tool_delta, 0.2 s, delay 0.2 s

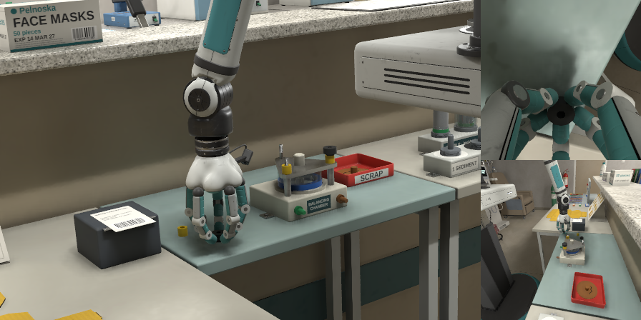R -68 499 1343, 0 100 0, -2 0 -100, 21, tips 0 -19 146, 19 -6 147, 11 15 147, -11 15 146, -18 -6 147. Base. Camera 532, -2 26 96, 100 6 0

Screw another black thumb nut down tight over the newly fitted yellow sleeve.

R524473420500500480485t500508496i487504494m492489493r507491494l513504494 B500500500
